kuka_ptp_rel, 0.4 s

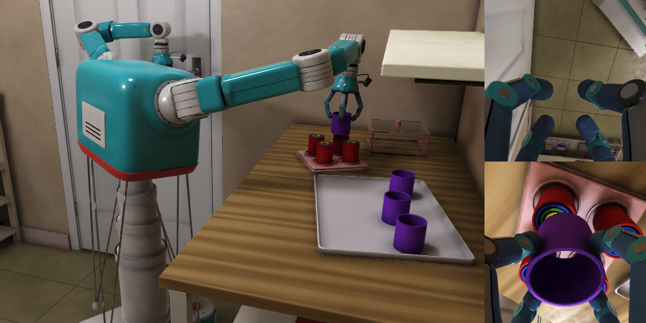R joints 97 64 -78 71 -75 101 -9, 545 -353 143, -8 0 -100, -79 -61 7, 54, tips 0 -34 123, 34 0 123, 0 34 123, -34 0 123. L joints 142 108 -118 131 -65 93 -45, 303 385 161, -1 0 -100, 0 -100 0, 31, tips 0 23 123, 22 0 123, 0 -22 123, -22 0 123. Torso joints 331. Base. Camera -526 -1282 474, 56 76 -33, 81 -59 1

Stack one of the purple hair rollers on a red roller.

R: PTP_REL {A1 0.29, A2 -2.93, A3 -0.21, A4 -3.50, A5 -0.51, A6 0.02, A7 -0.62}
R: GRIP(39.3)
R: SET_thumb({thumb_x 0.0, thumb_y 2.4, thumb_z -0.2})
R: SET_index({index_x -3.5, index_y 0.0, index_z -0.8})
R: SET_middle({middle_x 0.0, middle_y -3.5, middle_z -0.6})
R: SET_ring({ring_x 3.5, ring_y 0.0, ring_z -0.8})
L: PTP_REL {A1 -0.04, A2 -0.01, A3 -0.03, A4 -0.06, A5 -0.03, A6 -0.03, A7 -0.07}
L: GRIP(31.9)
